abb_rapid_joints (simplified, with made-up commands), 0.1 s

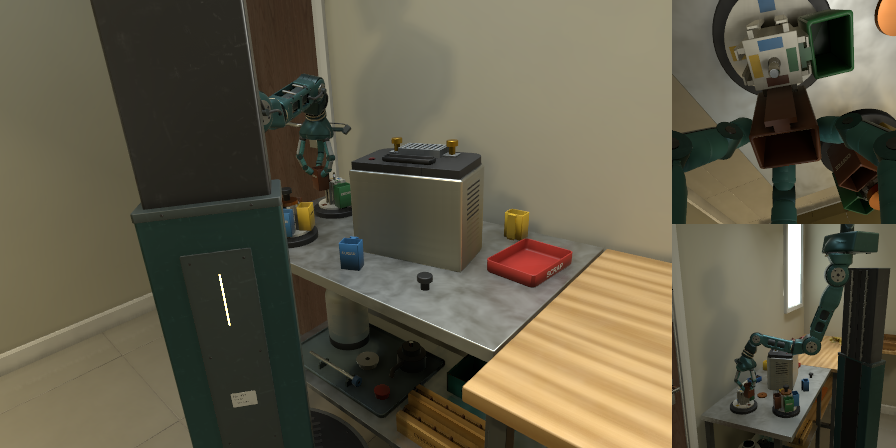R joints 36 12 91 14 -71 166, 427 -211 136, -6 13 -99, -93 35 11, 37, tips 0 -33 152, 30 17 152, -11 7 150. Torso joints 842. Base. Camera -878 -137 470, 93 -9 -36, -12 -99 -9
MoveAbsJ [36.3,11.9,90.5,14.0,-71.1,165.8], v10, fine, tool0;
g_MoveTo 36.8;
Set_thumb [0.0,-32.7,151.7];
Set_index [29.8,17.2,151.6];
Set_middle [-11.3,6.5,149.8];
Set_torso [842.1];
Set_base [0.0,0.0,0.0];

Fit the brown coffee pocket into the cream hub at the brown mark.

MoveAbsJ [36.3,11.7,86.1,14.4,-66.6,164.5], v200, fine, tool0;
g_MoveTo 21.4;
Set_thumb [0.0,-21.7,148.7];
Set_index [16.9,8.3,146.7];
Set_middle [-8.1,5.4,148.6];
Set_base [-0.3,0.0,0.0];
